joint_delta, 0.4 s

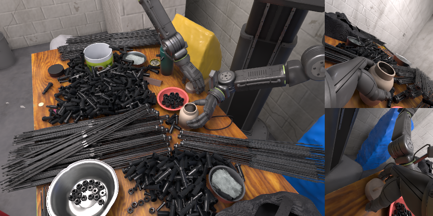R joints 16 74 -90 115 50 -7 -30, 173 -235 19, 0 0 -100, 21 98 0, 71, tips 12 -2 105, 18 81 105, 4 82 105, -11 82 102, -23 82 89. L joints 13 -5 -86 61 108 56 4, 356 -199 50, 47 -81 -35, -87 -50 0, 59, tips 13 -5 104, 18 -75 105, 4 -77 105, -10 -77 102, -22 -74 92. Torso joints 793. Camera 872 -88 703, -60 -24 -76, -38 92 1

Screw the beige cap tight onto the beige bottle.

R498500502501498499501499t500501500i500496500m500498500r500496500l500500500 L500500500499499500504485t502452485i500526497m500515498r501509500l500500500
